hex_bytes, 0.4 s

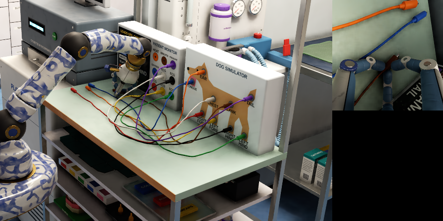R -150 837 2071, -36 87 34, 29 -24 93, 12, tips 0 -14 132, 14 8 131, -10 6 132. Base. Camera 842, 2 40 92, 100 -5 0

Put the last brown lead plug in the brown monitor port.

83E829776800800800FFF8008267EC7F07F97F982B7EA7DF800800800
